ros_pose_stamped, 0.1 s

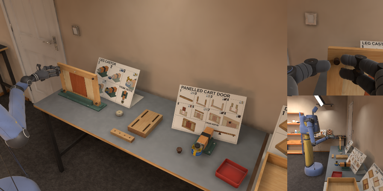R 696 154 255, 95 30 -4, 30 -95 -1, 18, tips 0 -21 159, 15 20 160, -15 20 160. Base. Camera 125 -1596 1101, 53 65 -54, 77 -64 -2
pose: {position: {x: 0.6963, y: 0.1542, z: 0.2546}, orientation: {x: -0.713, y: -0.107, z: -0.685, w: 0.106}}
gripper: {position: 0.0178}
thumb: {thumb_x: 0.0000, thumb_y: -0.0207, thumb_z: 0.1587}
index: {index_x: 0.0152, index_y: 0.0196, index_z: 0.1601}
middle: {middle_x: -0.0152, middle_y: 0.0196, middle_z: 0.1602}
base: {forward: 0.0000, left: 0.0000, turn_left: 0.000}

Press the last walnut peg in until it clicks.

pose: {position: {x: 0.6926, y: 0.1537, z: 0.2548}, orientation: {x: -0.712, y: -0.106, z: -0.686, w: 0.106}}
gripper: {position: 0.0177}
thumb: {thumb_x: 0.0000, thumb_y: -0.0202, thumb_z: 0.1596}
index: {index_x: 0.0152, index_y: 0.0195, index_z: 0.1602}
middle: {middle_x: -0.0152, middle_y: 0.0195, middle_z: 0.1603}
